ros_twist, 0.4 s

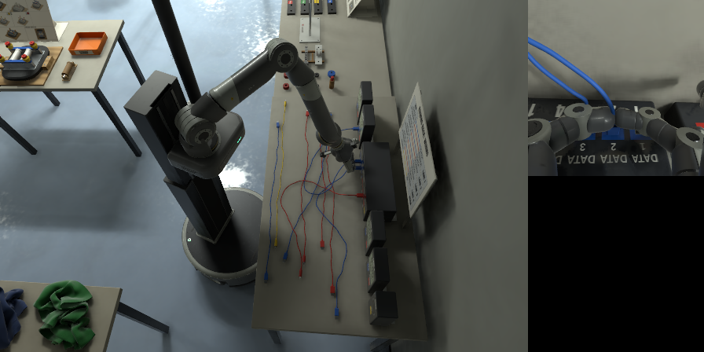R 570 373 45, 40 25 -88, -44 90 6, 0, tips 0 -13 155, 30 98 175, 0 7 158, -30 103 173. Base. Camera 731 -588 1507, -30 42 -86, 89 45 -8

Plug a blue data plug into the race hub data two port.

twist: {linear: {x: -0.008, y: -0.003, z: 0.001}, angular: {x: 0.00, y: 0.00, z: 0.00}}
gripper: {position: 0.000}
thumb: {thumb_x: 0.000, thumb_y: -0.038, thumb_z: 0.022}
index: {index_x: 0.000, index_y: 0.052, index_z: -0.032}
middle: {middle_x: 0.000, middle_y: 0.065, middle_z: 0.040}
ring: {ring_x: 0.000, ring_y: 0.048, ring_z: -0.031}
cmd_vel: {linear: {x: 0.000, y: 0.000}, angular: {z: 0.000}}
